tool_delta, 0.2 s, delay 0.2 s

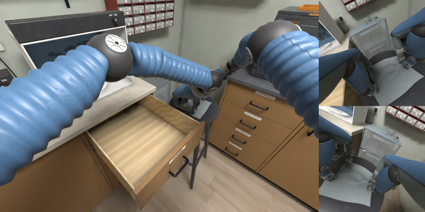R 284 560 770, -9 99 -11, -70 1 71, 0, tips 27 59 199, 31 83 200, 11 72 101, -19 69 90. L 166 560 655, 11 99 10, 70 0 -72, 39, tips 27 -28 199, 36 -115 200, 11 -70 106, -18 -66 93. Camera 1325, 0 64 77, 100 0 0

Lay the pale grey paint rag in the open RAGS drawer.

R499499504500500500500t502527491i504477492m500500500r500500500 L499502504501500500515t498509497i500489500m500500500r500500500
